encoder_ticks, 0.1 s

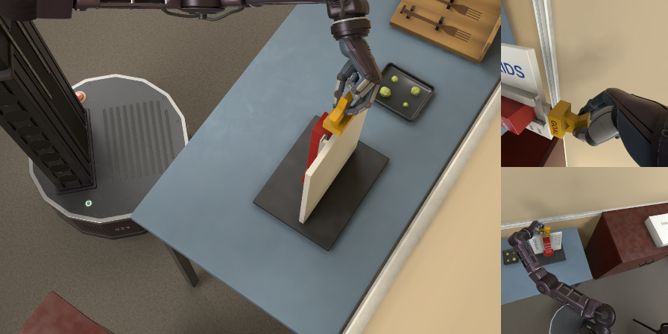R joints 70 -2 35 50 -92 -80 -8, 574 -433 376, -58 -58 -58, 71 -71 0, 9, tips 13 27 104, 19 48 106, 5 48 105, -9 36 47, -18 35 43. Torso joints 725. Base. Camera 354 -907 1360, 4 37 -93, 98 -18 -3
2850,2025,2448,2620,1006,1137,1955,9,13,27,104,19,48,106,5,48,105,-9,36,47,-18,35,43,725,0,0,2048

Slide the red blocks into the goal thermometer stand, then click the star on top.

2828,2026,2430,2643,1035,1141,1948,0,14,42,99,18,40,103,5,41,101,-9,36,47,-18,34,43,727,0,0,2048
